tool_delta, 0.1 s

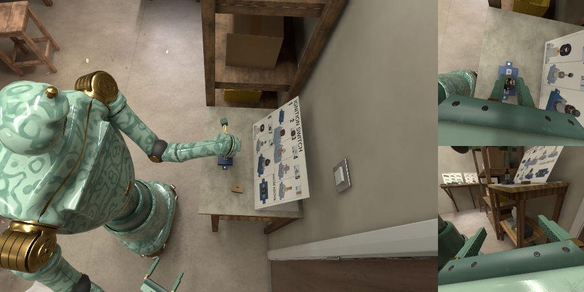R -190 1192 -24, 47 7 88, 87 -18 -46, 110. L 49 1002 465, 5 89 45, 99 0 -12, 25. Base. Camera 1939, 1 91 41, 100 -2 0

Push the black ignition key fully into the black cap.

R500500500500500500500 L519496489492502515511 B500500500
